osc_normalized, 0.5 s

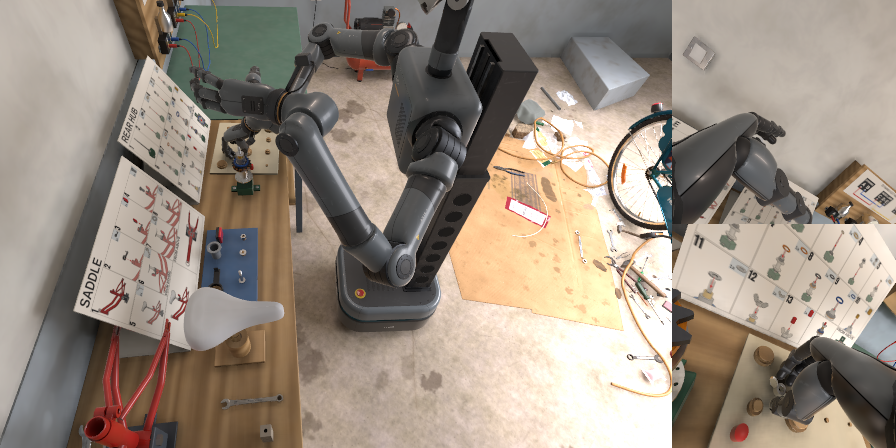R 622 -136 826, 0 -1 -100, 94 -34 0, 26, tips 17 25 124, 25 67 125, 6 68 125, -13 41 67. L 548 169 1321, 39 -91 -16, -92 -38 -9, 96, tips 17 13 122, 29 -106 123, 6 -107 125, -18 -107 121. Base. Camera 404 876 1754, -9 -60 -79, -100 6 7

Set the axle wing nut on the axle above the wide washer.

[-0.003, 0.004, 0.003, 0.000, 0.000, 0.000, 0.90, 0.002, 0.029, 0.004, -0.010, -0.046, 0.001, 0.000, -0.048, 0.001, 0.000, 0.000, 0.000, 0.000, 0.000, 0.000, 0.000, 0.000, 0.000, -1.00, 0.000, 0.000, 0.000, 0.000, 0.000, 0.000, 0.000, 0.000, 0.000, 0.000, 0.000, 0.000, 0.000, 0.000, 0.000]
